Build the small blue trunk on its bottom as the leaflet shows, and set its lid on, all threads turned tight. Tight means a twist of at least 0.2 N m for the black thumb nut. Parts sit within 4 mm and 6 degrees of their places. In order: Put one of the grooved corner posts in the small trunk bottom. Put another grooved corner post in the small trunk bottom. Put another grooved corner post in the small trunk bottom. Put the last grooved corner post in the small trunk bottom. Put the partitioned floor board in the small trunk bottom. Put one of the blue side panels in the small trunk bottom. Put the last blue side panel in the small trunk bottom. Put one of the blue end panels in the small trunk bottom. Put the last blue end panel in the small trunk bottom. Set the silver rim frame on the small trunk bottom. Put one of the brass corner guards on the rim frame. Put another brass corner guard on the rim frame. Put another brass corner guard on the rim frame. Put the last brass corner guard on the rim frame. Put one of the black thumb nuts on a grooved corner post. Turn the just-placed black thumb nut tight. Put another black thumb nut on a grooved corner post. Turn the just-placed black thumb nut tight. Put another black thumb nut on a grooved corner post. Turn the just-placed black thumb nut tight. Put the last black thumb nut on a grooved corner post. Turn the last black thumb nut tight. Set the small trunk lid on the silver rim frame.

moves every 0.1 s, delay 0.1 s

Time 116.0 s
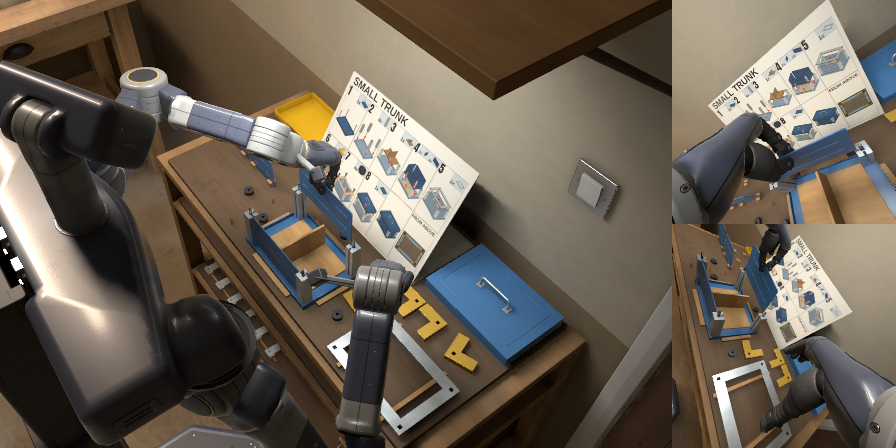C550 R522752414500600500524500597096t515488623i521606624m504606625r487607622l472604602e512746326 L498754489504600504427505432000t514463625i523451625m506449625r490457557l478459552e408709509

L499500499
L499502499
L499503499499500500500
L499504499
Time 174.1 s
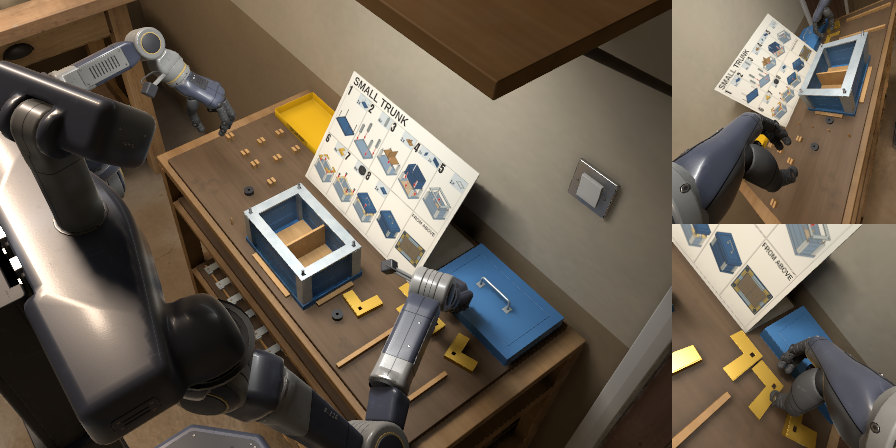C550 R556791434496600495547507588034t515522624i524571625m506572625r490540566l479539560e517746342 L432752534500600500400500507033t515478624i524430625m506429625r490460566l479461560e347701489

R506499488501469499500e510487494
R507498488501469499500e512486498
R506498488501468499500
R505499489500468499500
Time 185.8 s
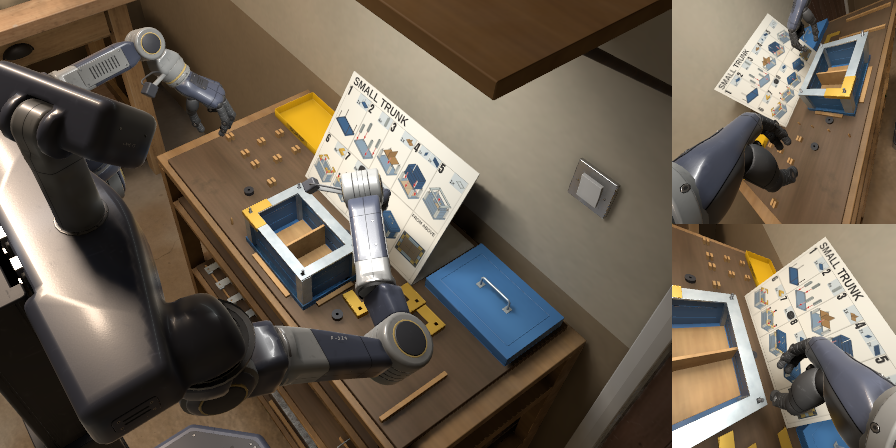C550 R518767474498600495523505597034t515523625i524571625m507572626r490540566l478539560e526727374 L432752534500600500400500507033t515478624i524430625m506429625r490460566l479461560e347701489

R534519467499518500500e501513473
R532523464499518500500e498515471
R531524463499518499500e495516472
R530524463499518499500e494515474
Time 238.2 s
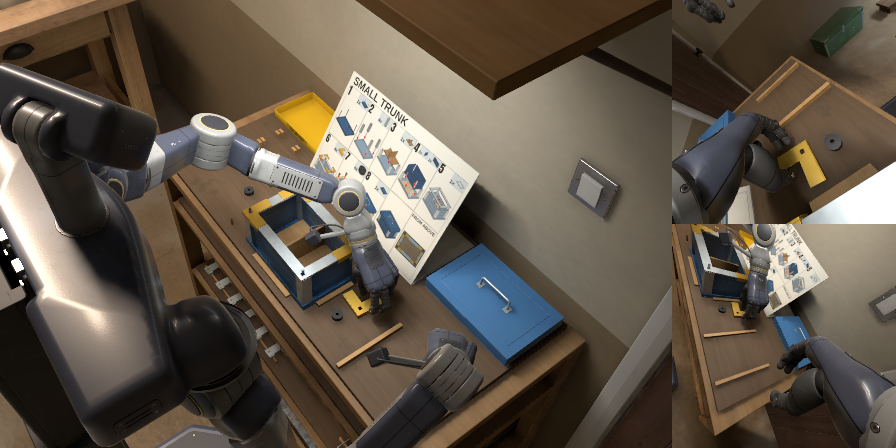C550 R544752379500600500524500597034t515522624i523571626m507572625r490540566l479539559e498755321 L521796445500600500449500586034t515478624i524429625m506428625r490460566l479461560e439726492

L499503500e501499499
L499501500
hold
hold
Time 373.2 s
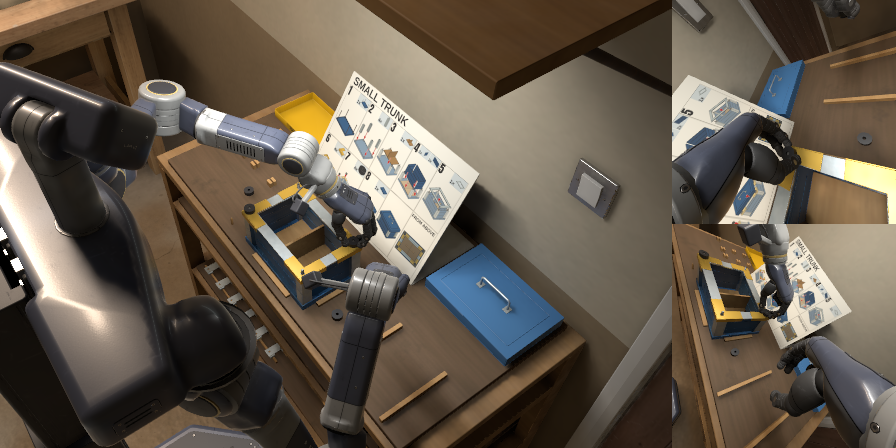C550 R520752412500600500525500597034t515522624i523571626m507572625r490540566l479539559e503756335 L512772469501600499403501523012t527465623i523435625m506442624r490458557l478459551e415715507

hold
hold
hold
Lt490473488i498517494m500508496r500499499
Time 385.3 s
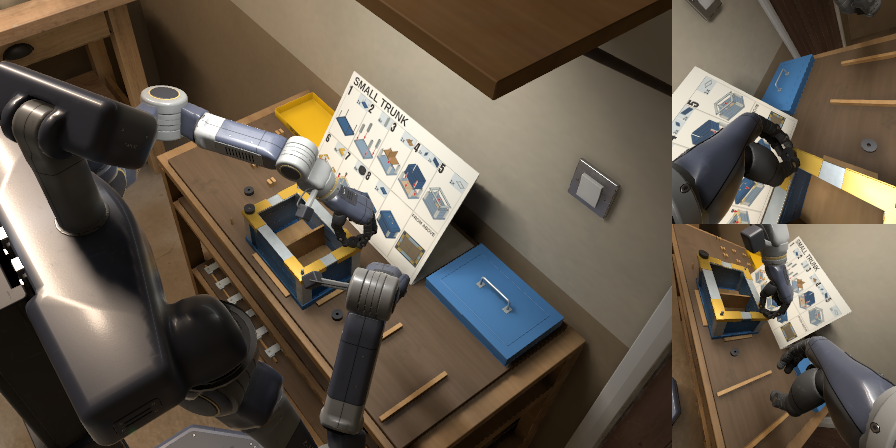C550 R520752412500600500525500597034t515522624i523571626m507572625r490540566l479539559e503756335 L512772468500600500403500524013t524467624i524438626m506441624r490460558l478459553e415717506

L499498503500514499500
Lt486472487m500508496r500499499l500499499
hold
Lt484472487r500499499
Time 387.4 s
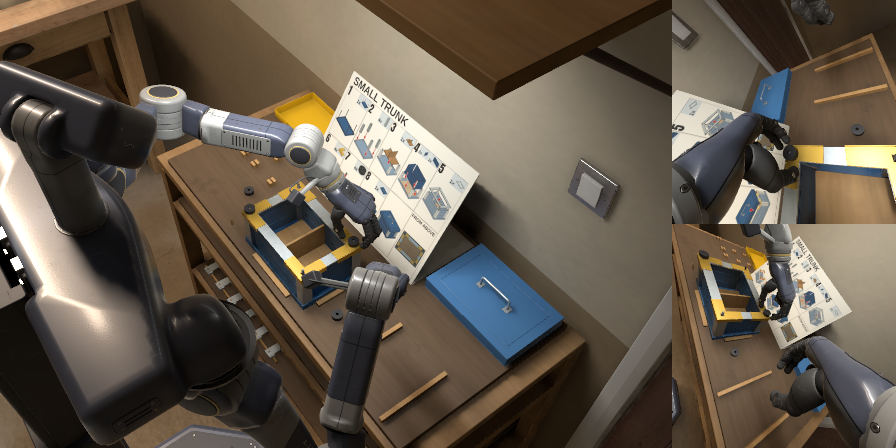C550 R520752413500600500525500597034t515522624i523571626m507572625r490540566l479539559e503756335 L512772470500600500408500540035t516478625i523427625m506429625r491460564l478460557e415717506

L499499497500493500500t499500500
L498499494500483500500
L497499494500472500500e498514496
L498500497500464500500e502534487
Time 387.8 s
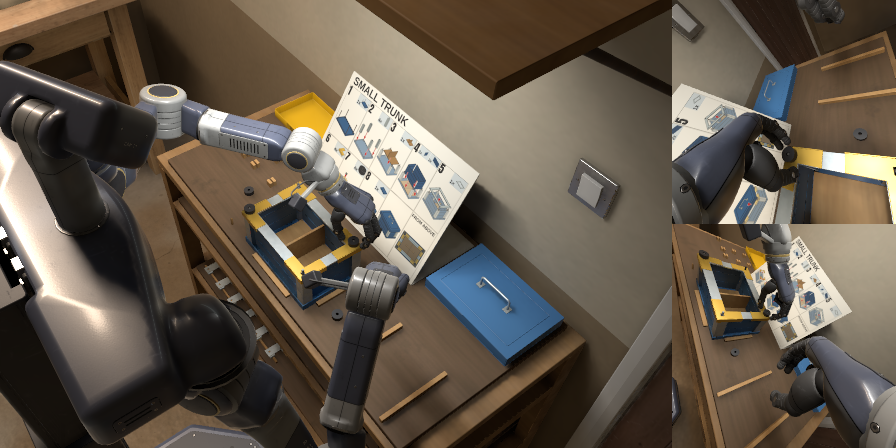C550 R520752413500600500525500597034t515522624i523571626m507572625r490540566l479539559e503756335 L512771468500600500403500523034t515478625i523429625m506429626r491460565l479461559e415719505

L500499499500458500500
L500499499501456500500
L500499499501461500500
L500500499501469500500
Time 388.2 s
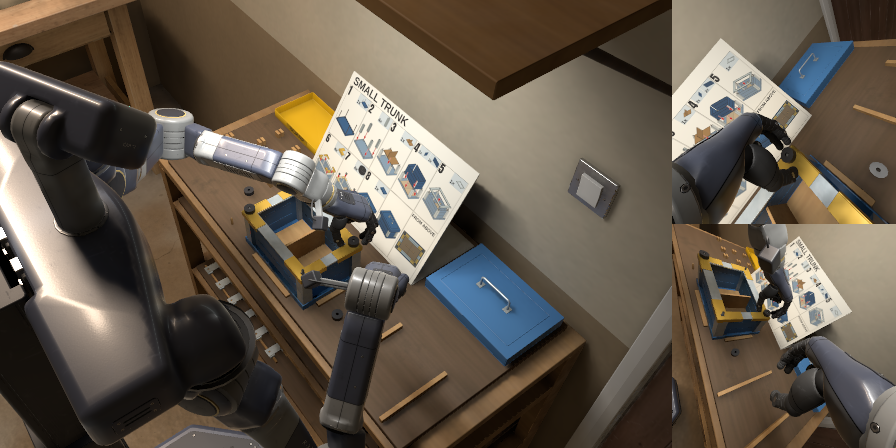C550 R520752413500600500525500597034t515522624i523571626m507572625r490540566l479539559e503756335 L512771468500600500408500462034t515478625i523429625m506429626r491460565l479461559e421730499

L499500499501480500500
hold
hold
L499500500
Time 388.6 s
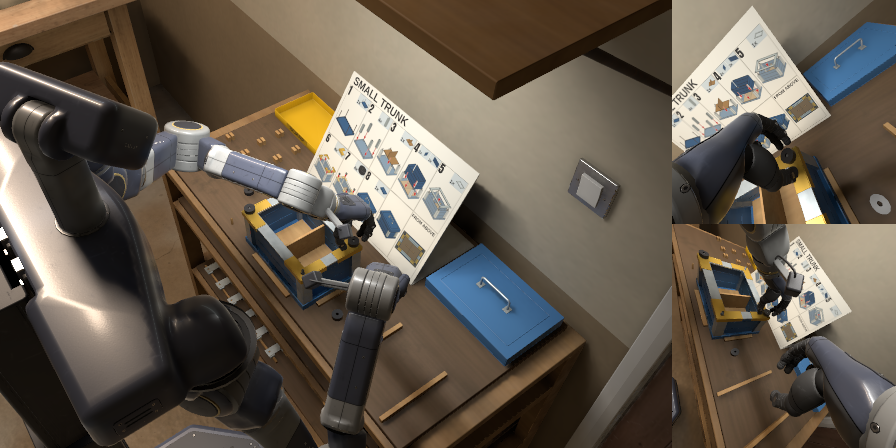C550 R520752412500600500525500597034t515522624i523571626m507572625r490540566l479539559e503756335 L512771468501600500420501441034t515478625i523429625m506429626r491460565l479461559e426731496

L499501500499500501500t500495500i500504500m500505500
Lt500494500m500506500
Li500504500m500506500
Lt500495500i500505500m500506500
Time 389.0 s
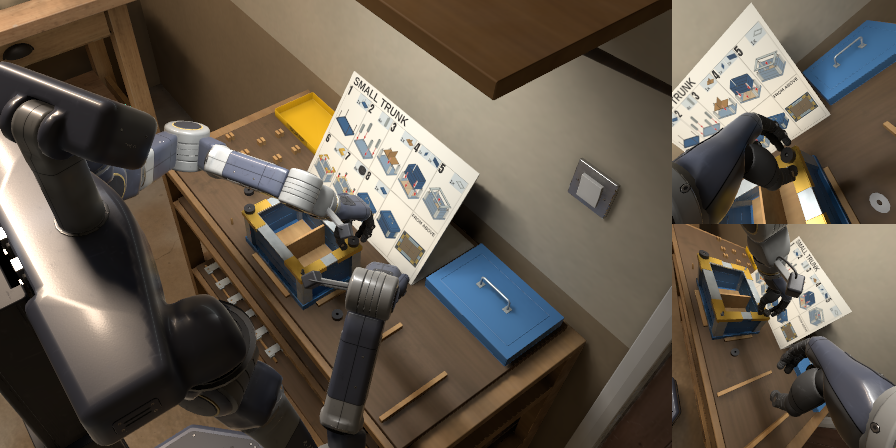C550 R520752413500600500525500597034t515522624i523571626m507572625r490540566l479539559e503756335 L512772468500600499420499441027t515475625i523431625m506433626r491460565l479461559e426731496

Lt500495500m500506500
Lt500495500i500505500m500506500
Lt500499500i500501500m500502499
Lt501486495i499506498m500508496r499499499l500500499
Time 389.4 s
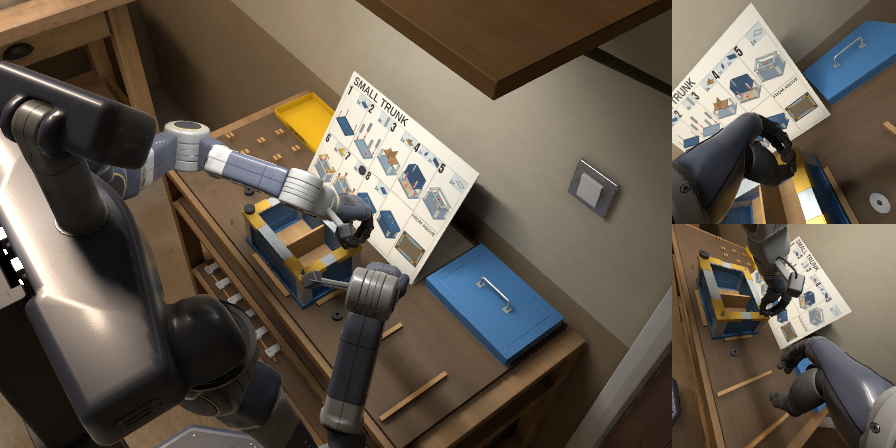C550 R520752413500600500525500597034t515522624i523571626m507572625r490540566l479539559e503756335 L512772468500600500420499441019t515471625i524436626m506437626r491460565l479461559e426731496

Lt503472489i498513496m499514493r500500497l500500497
Lt504463482i498518493m499519490
L499499499500501500500r500500497l501499497
L499499499500508500500i497518493m499519490r500500497l501499498
L499499499500517500500l501499498e487494508
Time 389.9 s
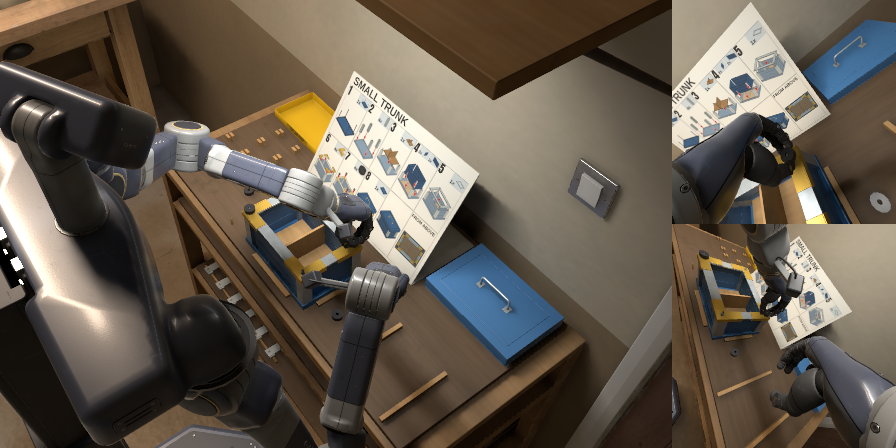C550 R520752413500600500525500597034t515522624i523571626m507572625r490540566l479539559e503756335 L512772468499600500418499442015t515468624i525437625m507439625r490460562l479460556e424731497

L498499500500526500500t504465483r500500497l500500498
L497499500500533500500
L497499500500536500500i498520493m498517492r500499497l500500498e479487513
L497499500500536500500t497466484i498522492m498515493l500499498
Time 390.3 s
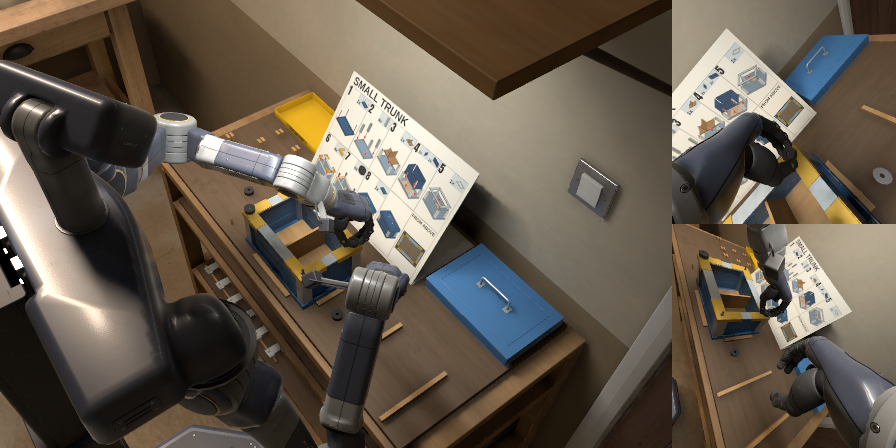C550 R520752413500600500525500597034t515522624i523571626m507572625r490540566l479539559e503756335 L512772469499600500403499474014t521467624i523435625m507441625r490460559l479460554e418729501

L497499501500531500500
L497498501499524499500t491468484i496523491r499499499l500499499
L498498501499514500500
L498498501500505500500t487470485m499511494r499499499l500499499
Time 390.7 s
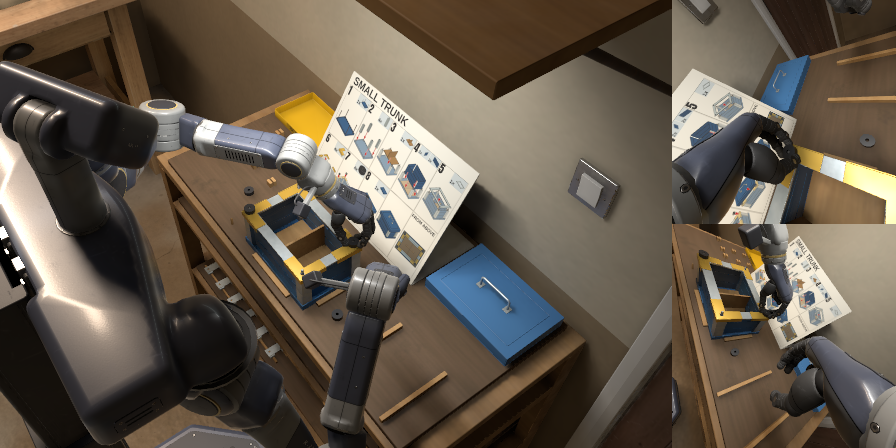C550 R520752412500600500525500597034t515522624i523571626m507572625r490540566l479539559e503756335 L512772469500600500402500520009t527464623i525434626m506444624r490459557l479459552e413724504

Le501496501
L497498501t485470485r500499499
hold
L499499500500500500500t484471485r500499499
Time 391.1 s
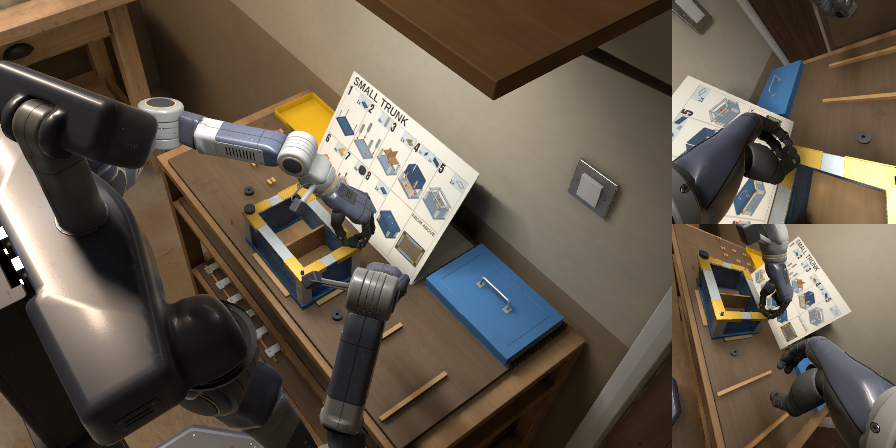C550 R520752412500600500525500597034t515522624i523571626m507572625r490540566l479539559e503756335 L511772469500600500403500524009t526464623i525434626m504444624r490458556l478458551e413723504

hold
Lt484470484
hold
L499499500500500500500
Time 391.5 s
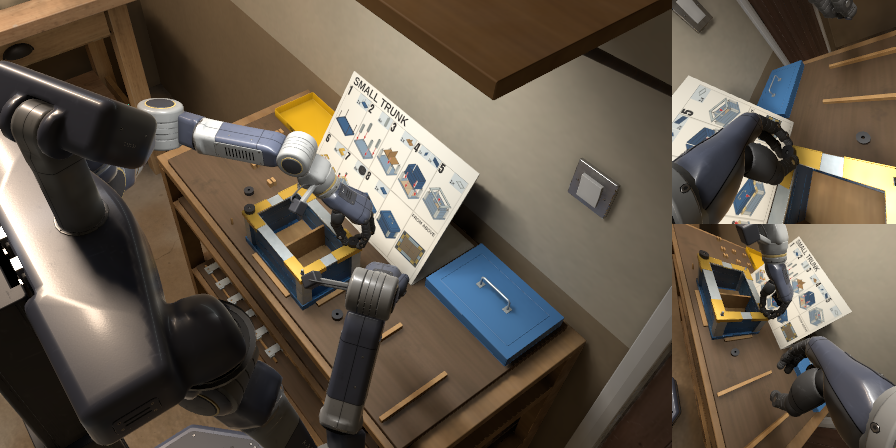C550 R520752412500600500525500597034t515522624i523571626m507572625r490540566l479539559e503756335 L511772469501600500403501523010t523464623i525435626m504443624r490457556l478458551e413723504

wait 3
Lt488470485i496522491
Lt495486495i498511497m501506498
L498498502501501501500t500501500i500499500m500499500
Lt500502500i500498500m500498500
Lt498503500i500498500m499497500
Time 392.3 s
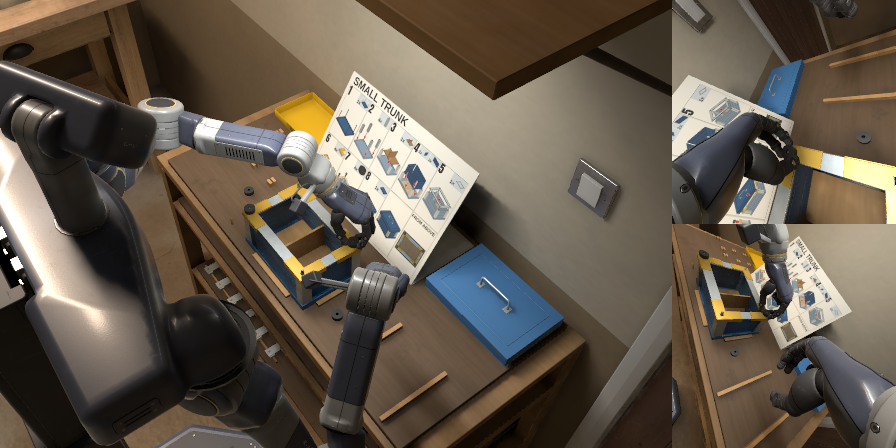C550 R520752412500600500525500597034t515522624i523571626m507572625r490540566l479539559e503756335 L511772469500600501403500523014t525466623i526432626m504442625r490457556l478458551e413723504

Lt498503500i499498500m500497500
L498499500t496510500i499493499m500489500r500501502l500501502
Lt495510501i499493499m501489500r500501503l501502503
Lt494508501i498495499m502491500r500502507l501502506
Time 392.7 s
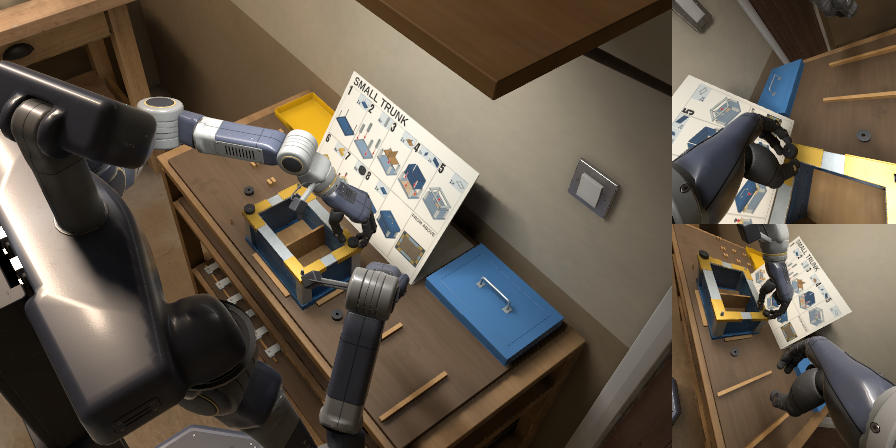C550 R520752413500600500525500597034t515522624i523571626m507572625r490540566l479539559e503756335 L511772470500600501403500524030t521474624i525426625m504432625r490458557l478459552e413723504

Lt495503501i499501500l500501503
Li499504500
Lt498500500i500504500r500500502l500500502
L499499499i500503500r500500502
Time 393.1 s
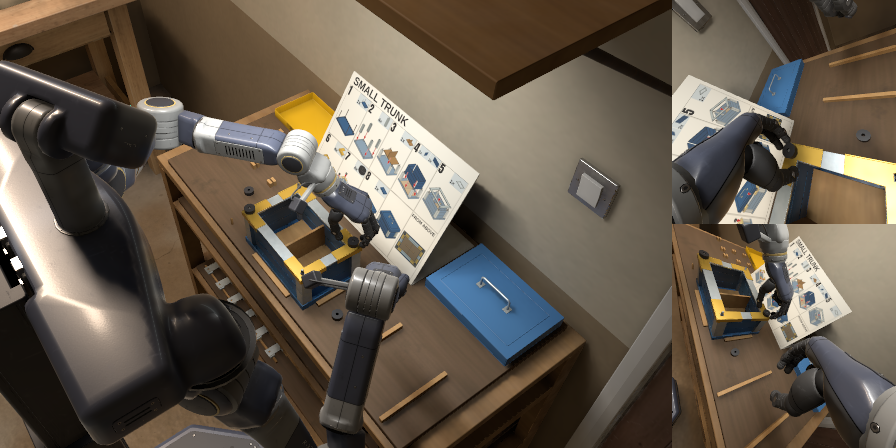C550 R520752413500600500525500597034t515522624i523571626m507572625r490540566l479539559e503756335 L511772470500600500403500524035t516477625i524427625m506429625r490460563l478460556e413723504

Lr500500502
L499498500r500500502l500500502
L499495500r500500502
L499490500
L496486504500499500500l501501501
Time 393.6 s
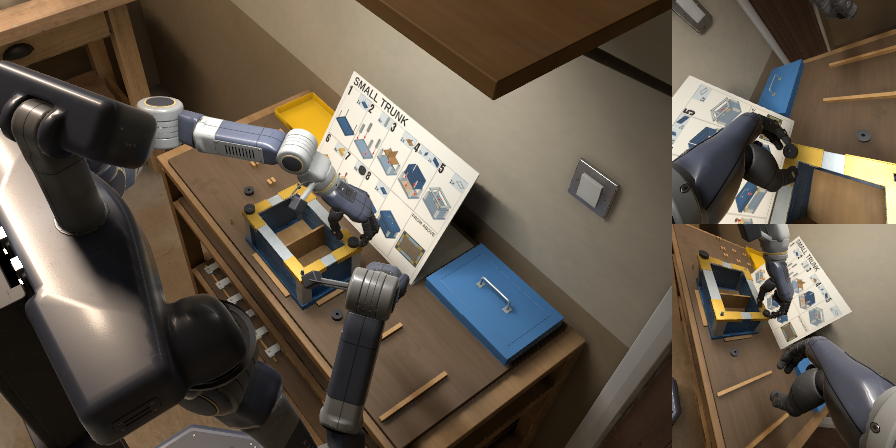C550 R520752413500600500525500597034t515522624i523571626m507572625r490540566l479539559e503756335 L511770470500600500403500524034t515477624i524428625m506429625r490460566l478460559e413722505

L492483512500497500500
L486484523500494500500
L479488534500492500500e473494505
L474494542500491500500e466495504
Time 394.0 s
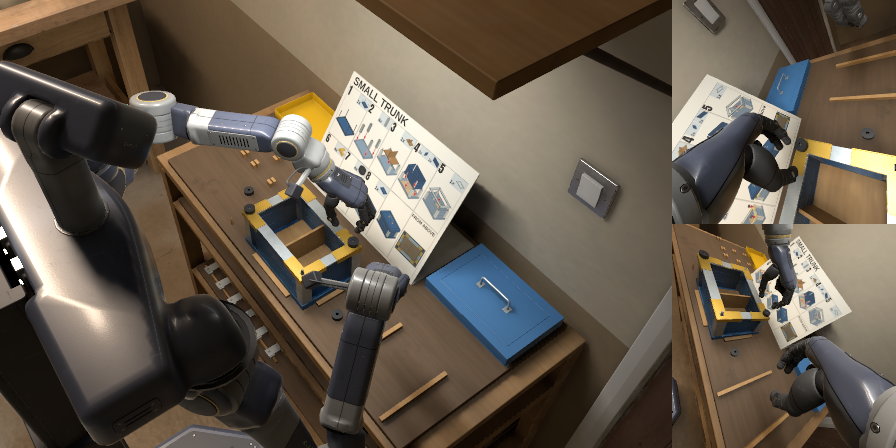C550 R520752412500600500525500597034t515522624i523571626m507572625r490540566l479539559e503756335 L507764477500600500401500517033t515477624i524429625m506429625r490460566l479461560e405719507

L472498546500490500500e465499501
L471499547500490500500e466501498
L472499547500490500500e469500497
L471501545500490500500e472501495
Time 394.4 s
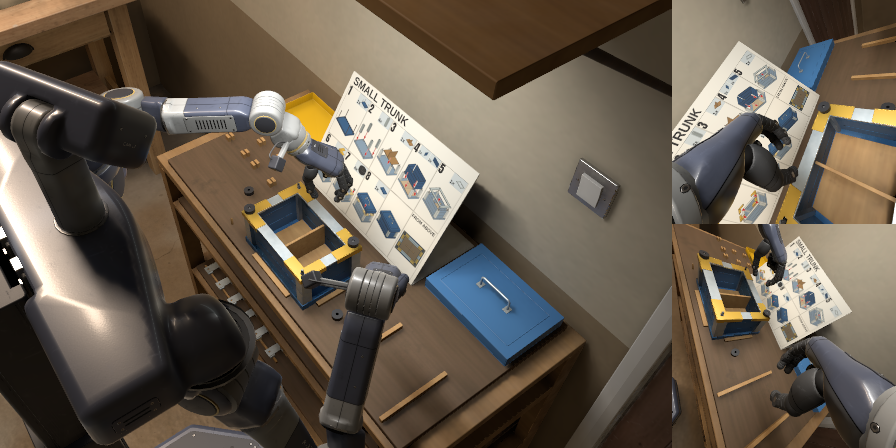C550 R520752413500600500525500597034t515522624i523571626m507572625r490540566l479539559e503756335 L494763498500600500400500502033t515477624i524429625m506429625r490460566l479461560e389719506

L470504543500490501500e473502494
L467510537500490501500e473505491
L464517530500490500500e471510487
L461523523500491500500e469513483
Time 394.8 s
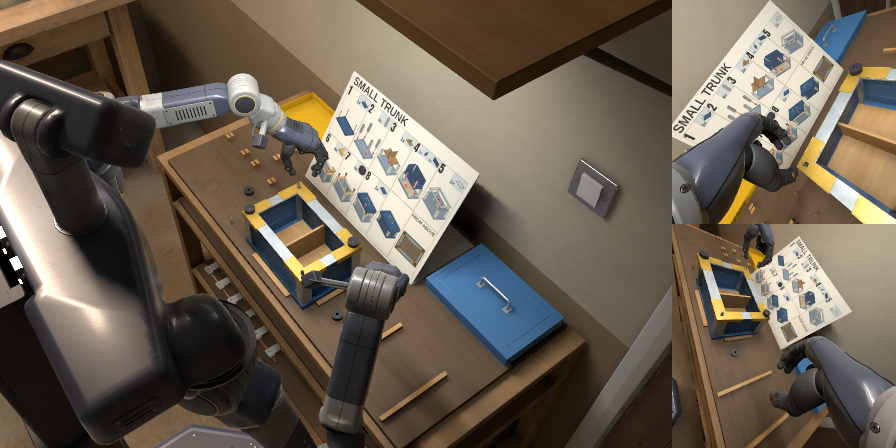C550 R520752413500600500525500597034t515522624i523571626m507572625r490540566l479539559e503756335 L481766516500600500401500486033t515477624i524429625m506429625r490460566l479461560e376722502

L459529518501492500500e469515480
L458531515501492500500
L458531514500492500500
L461529513500493501500
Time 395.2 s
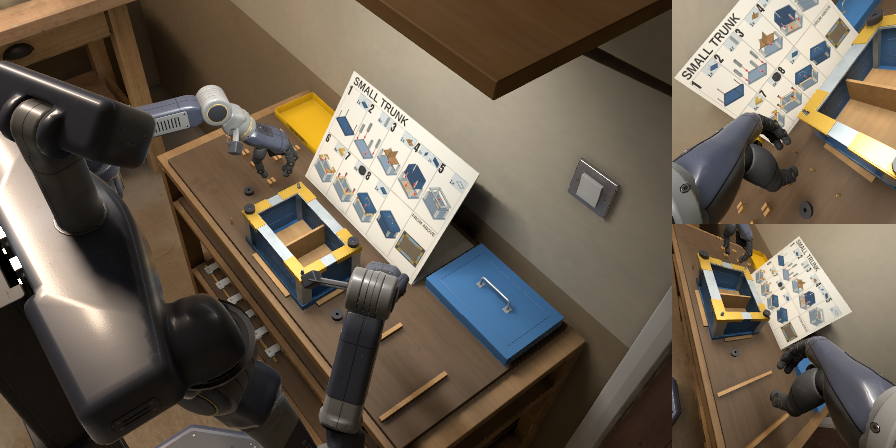C550 R520752413500600500525500597034t515522624i523571626m507572625r490540566l479539559e503756335 L462779525500600500404500474033t515477624i524429625m506429625r490460566l479461560e362729491

L466525512500494501500
L475518509500495500500e489505487
L486510505501497500500
L493505501
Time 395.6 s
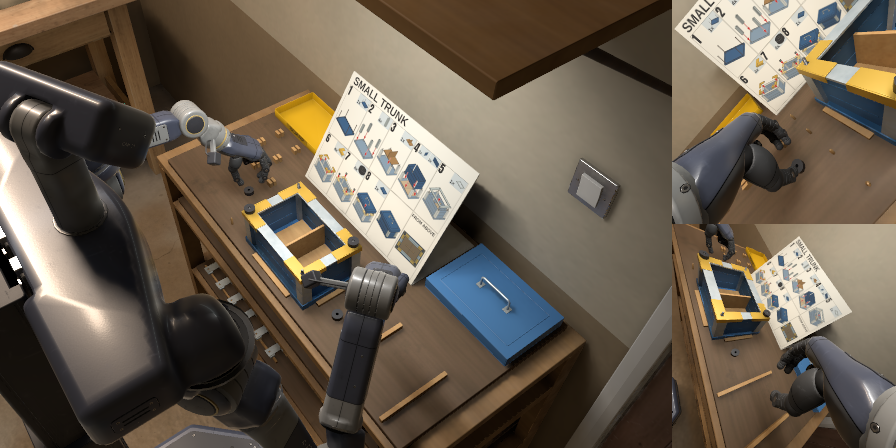C550 R520752413500600500525500597034t515522624i523571626m507572625r490540566l479539559e503756335 L450789530500600500406500466033t515477624i524429625m506429625r490460566l479461560e357732485

L497501500500499500500
hold
hold
hold
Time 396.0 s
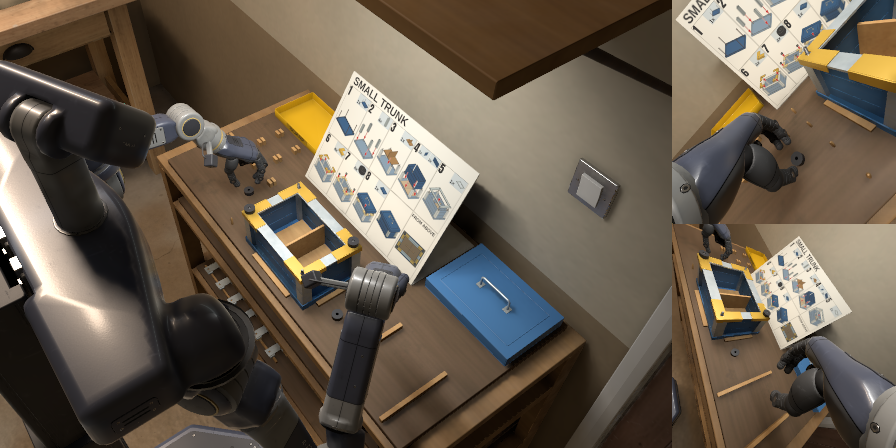C550 R520752413500600500525500597034t515522624i523571626m507572625r490540566l479539559e503756335 L448790530500600500407500464033t515477624i524429625m506429625r490460566l479461560e356733484

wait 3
L500498498
hold
L500499499
hold
L500500499
L500503499
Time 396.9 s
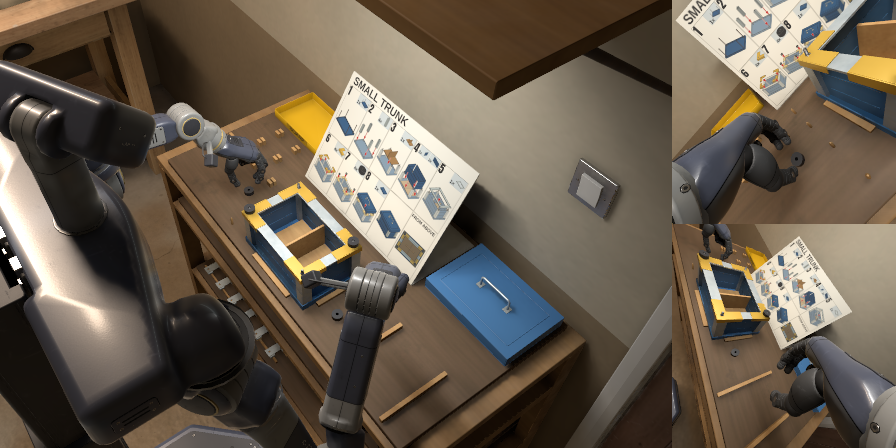C550 R520752413500600500525500597034t515522624i523571626m507572625r490540566l479539559e503756335 L448790530500600500407500464033t515477624i524429625m506429625r490460566l479461560e356733484

L500506499
L500510499
L499513499
L499513499
